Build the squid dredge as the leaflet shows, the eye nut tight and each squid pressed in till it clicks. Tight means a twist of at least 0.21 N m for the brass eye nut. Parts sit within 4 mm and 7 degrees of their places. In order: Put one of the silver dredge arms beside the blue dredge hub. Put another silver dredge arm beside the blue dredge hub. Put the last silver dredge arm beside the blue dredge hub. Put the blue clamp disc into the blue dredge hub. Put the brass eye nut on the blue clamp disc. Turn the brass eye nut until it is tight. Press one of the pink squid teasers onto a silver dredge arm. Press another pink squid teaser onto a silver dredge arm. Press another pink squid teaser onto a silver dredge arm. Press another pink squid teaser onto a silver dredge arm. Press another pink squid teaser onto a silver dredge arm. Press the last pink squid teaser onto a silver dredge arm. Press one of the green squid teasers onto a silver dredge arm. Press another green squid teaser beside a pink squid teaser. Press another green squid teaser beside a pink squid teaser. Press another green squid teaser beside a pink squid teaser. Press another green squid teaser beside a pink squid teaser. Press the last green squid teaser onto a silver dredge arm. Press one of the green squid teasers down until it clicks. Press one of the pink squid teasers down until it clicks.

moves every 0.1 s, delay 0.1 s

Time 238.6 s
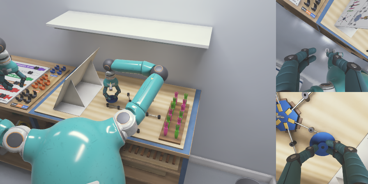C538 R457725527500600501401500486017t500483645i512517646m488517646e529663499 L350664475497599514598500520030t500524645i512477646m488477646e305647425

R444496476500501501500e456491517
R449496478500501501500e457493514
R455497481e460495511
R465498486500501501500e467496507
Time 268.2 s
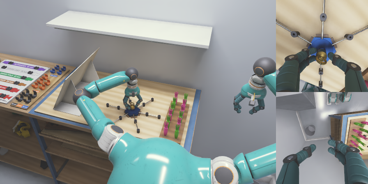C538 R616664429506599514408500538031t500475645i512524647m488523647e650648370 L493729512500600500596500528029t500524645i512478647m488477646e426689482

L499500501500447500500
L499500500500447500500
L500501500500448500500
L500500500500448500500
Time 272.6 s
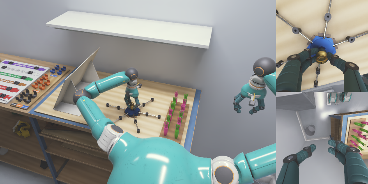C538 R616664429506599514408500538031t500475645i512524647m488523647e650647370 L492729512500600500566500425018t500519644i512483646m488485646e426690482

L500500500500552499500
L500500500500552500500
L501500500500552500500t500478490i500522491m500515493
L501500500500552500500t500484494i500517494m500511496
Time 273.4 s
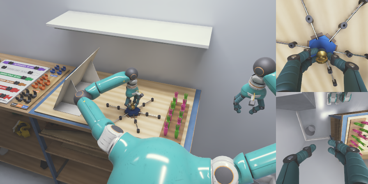C538 R616664429506599514408500538031t500475645i512524647m488523647e650647370 L492729512500600499427500431018t500519645i512483646m488485646e427692482

Lt500478490i500521491m500515494
Lt500483494i500517494m500511496
Lt500487495i500513495m500508497
L500500499500499500500t500496499i500505499m500503499
L500500499500498500500t500501500i500499500m500499500
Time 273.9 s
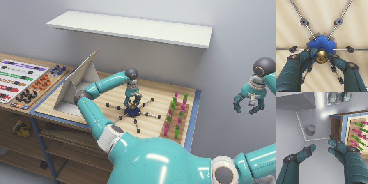C538 R616664429506599514408500539031t500475645i512524647m488523647e650647370 L492729512500600500421500438018t500519645i512482646m488485646e427692482

L500500500500496500500t500502500i500498500m500498500
L500500500500492500500t500503500i500497500m500497500e500498500
L501500499500475500500
L501500499500458500500
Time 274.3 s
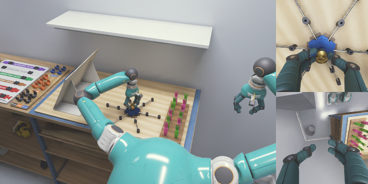C538 R616664429506599514408500539031t500475645i512524647m488523647e650647370 L492729512500600500429500429024t500522645i512480647m488482646e427692482

L500500500500449500500
L500500500500447500500t500499499m500501499
L500500500500447500500t500499500i500499500m500498500e499495499
L501500500500448500500t500500501
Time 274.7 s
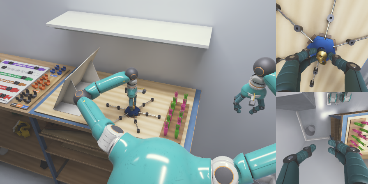C538 R616664429506599514408500539031t500475645i512524647m488523647e650648370 L492729512500600499497499400025t500522645i512479647m488481646e427691482

L501500500500448500500t500501501
L501500500500447500500m500498500
L500500500500447500500t500501500i500499500
L500500500500447500500m500499500
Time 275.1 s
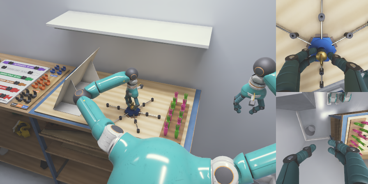C538 R616664429506599514408500539031t500475645i512524647m488523647e650647370 L493729512501600500569499428028t500523645i512478647m488478646e426690482

L500500500500447501500
L501500500500447501500
L501500500501447500500e499495499
L500500500501447500500
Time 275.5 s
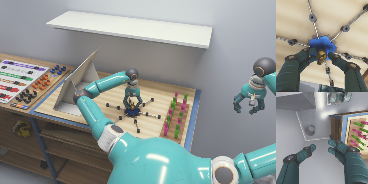C538 R616664429506599514408500539031t500475645i512524647m488523647e650647370 L493729512500600500600500499029t500524645i512477647m488478646e427689482

L499499501500447500500
L500500501500448500500
L500500500500448500500
L500500500500447500500
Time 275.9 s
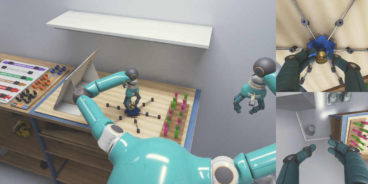C538 R616664429506599514408500539031t500475645i512524647m488523647e650647370 L493729512500600500571500570029t500524645i512477647m488478646e426688481

L499500500500447500500
L499500500500447500500
L500500500500447500500e499494499
L500500500500448500500
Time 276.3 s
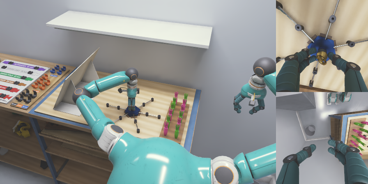C538 R616664429506599514408500539031t500475645i512524647m488523647e650647370 L492729512500600500499500600029t500524645i512477647m488478646e426688481

L499500500500448500500
L499500500500447500500
L500500500500447500500
L500500500500447500500
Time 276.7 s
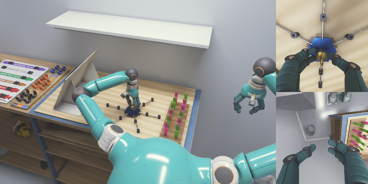C538 R616664429506599514408500539031t500475645i512524647m488523647e650647370 L492729512500600500428500570029t500524645i512477647m488478646e426686481

L500500500500447500500
L500500500500451500500
L500500499500469500500
hold
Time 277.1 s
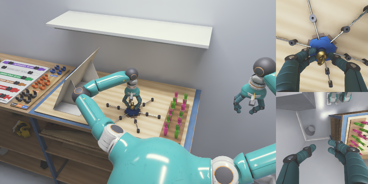C538 R616664429506599514408500539031t500475645i512524647m488523647e650647370 L492729512500600500400500504029t500524645i512477647m488478646e426686481

L500500500
hold
Lt500496500i500505500m500503501
L500500500500501500500t500495500m500504501
L500500500500503500500t500495500i500506500m500504500
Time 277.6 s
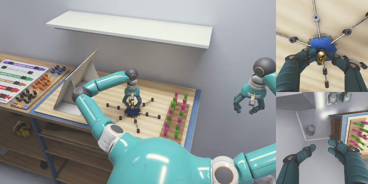C538 R616664429506599514408500539031t500475645i512524647m488523647e650647370 L492729512500600500400500500026t500522646i512479647m488479647e426685481

L500500500500504500500t500501500i500506500m500506500
L500500500500505500500t500501500i500503500m500506500
L500500500500508500500t500494498i500504498m500504499
L500500500500514500500t500482493i500511495m500510495
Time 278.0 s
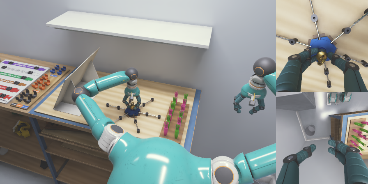C538 R616664429506599514408500539031t500475645i512524647m488523647e650647370 L492729512500600500400500507023t500522646i512482647m488483647e426686481

L499500500500529500500t500473488i500519492m500516492
L499500500500544500500t500478490i500516493m500514494
L500499500500551500500t500481492i500515494m500513495e500499500
L500499500500552500500
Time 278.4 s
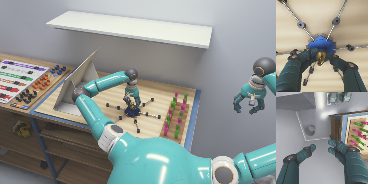C538 R616664429506599514408500539031t500475645i512524647m488523647e650647370 L492730512500600500416500554018t500518645i512484646m488484646e426686481

L500499500500551500500t500481492
L500500500500552500500
L499500500500552500500t500480491i500516494m500515494
L499499500500552500500t500479491
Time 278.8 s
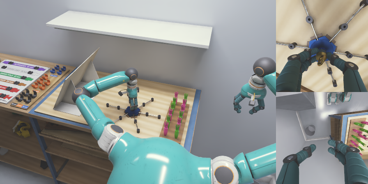C538 R616664429506599514408500539031t500475645i512524647m488523647e650647370 L492730512500600500479500598018t500518645i512484646m488484646e426687481

L500499500500552500500t500478490i500517493m500516493
L500500501500552500500t500475488i500519492m500518492
L499500501500552500500t500474487i500520491m500519491e500499500
L499499500500552500500
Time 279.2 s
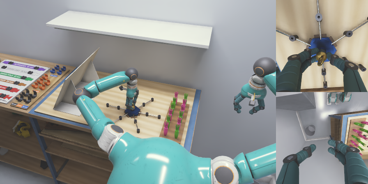C538 R616664429506599514408500539031t500475645i512524647m488523647e650647370 L492730512500600500554500584017t500518645i512484646m488484646e426688481

L499499500500551500500m500519492
L500500500500551500500i500520492
L500500501500552500500
L499499501500552500500
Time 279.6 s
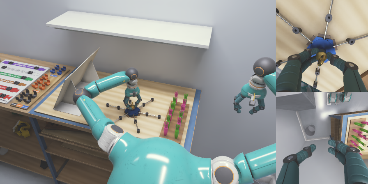C538 R616664429506599514408500539031t500475645i512524647m488523647e650647370 L493730512500600500597500523017t500518645i512484646m488484646e426688481

L499499501500552500500
L499500501500552500500
L500500501500552500500
L500500501500551500500
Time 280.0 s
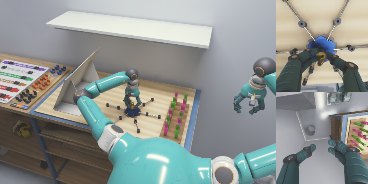C538 R616664429506599514408500538031t500475645i512524647m488523647e650647370 L493730512500600499585500447017t500518645i512484646m488484646e427690482

L499500501500551499500e499497499
L499500501500552499500
L500500501500552500500
L500500501500552500500
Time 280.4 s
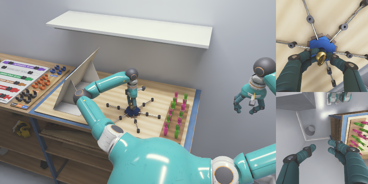C538 R616664429506599514408500538031t500475645i512524647m488523647e650647370 L493730512500600499524499403017t500518645i512484646m488484646e426690482

L500500501500552500500
L500500501500552500500
L500500501500552500500
L500500501500548500500
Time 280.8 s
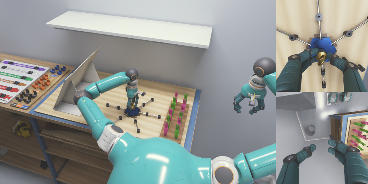C538 R616664429506599514408500538031t500475645i512524647m488523647e650647370 L492730512500600499448499415017t500518645i512484646m488484646e427691482

L500499501500530500500
hold
hold
hold
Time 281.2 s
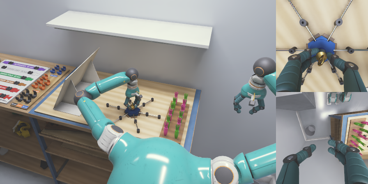C538 R616664429506599514408500539031t500475645i512524647m488523647e650647370 L492730512499600500421499439017t500518645i512484646m488484646e427692482

Lt500486495i500510497m500510497
L501500500500497500500t500501500i500501500m500501500
L501500501500495500500t500502500i500499500m500499500
L500500501500492500500t500502500i500497500m500497500
L500500500501475500500t500502500i500496500m500496500
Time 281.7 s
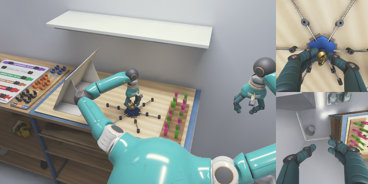C538 R616664429506599514408500539031t500475645i512524647m488523647e650647370 L493730512499600499424499435022t500522645i512483647m488483646e427692482

L500500500501457500500
L500500500501449500500
L500499500500448500500i500498500
L500499500500447500500i500498500m500499500e499494499
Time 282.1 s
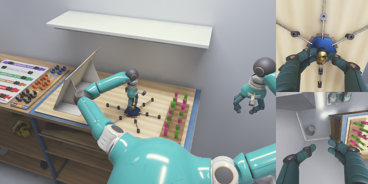C538 R616664429506599514408500539031t500475645i512524647m488523647e650647370 L492730512499600500477500403027t500523646i512480647m488479646e427691482

L500500500501447500500i500498500m500498500
L501500500501447500500
L501501500500447500500
L501500500500447500500t500501500
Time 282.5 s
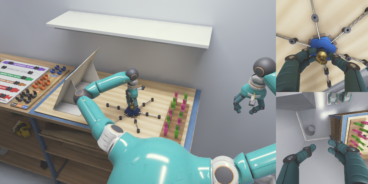C538 R616664429506599514408500539031t500475645i512524647m488523647e650647370 L493729512499600500554501416028t500523645i512478647m488478647e427690482

L500500500501448500500
L500499500501448500500
L500500501500447500500
L500500501500447500500
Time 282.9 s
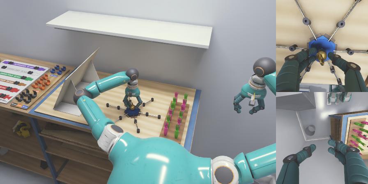C538 R616664429506599514408500539031t500475645i512524647m488523647e650647370 L493729512499600500598501479029t500524646i512478647m488477647e427689482

L500500500500447500500
L500500500500447500500e499494499
L500500501500448500500
L500500501501448500500
